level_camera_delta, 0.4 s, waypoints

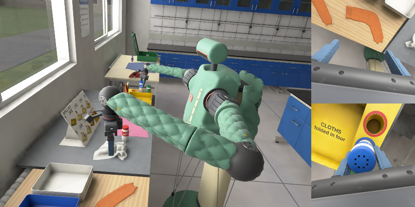R -92 837 2311, -21 96 -15, -56 1 83, 51. L -144 542 754, 0 100 0, -19 0 98, 110. Base. Camera 978, 3 42 91, 100 -8 0

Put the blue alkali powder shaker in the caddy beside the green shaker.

R500511500500500500490 L500500500 B500500500
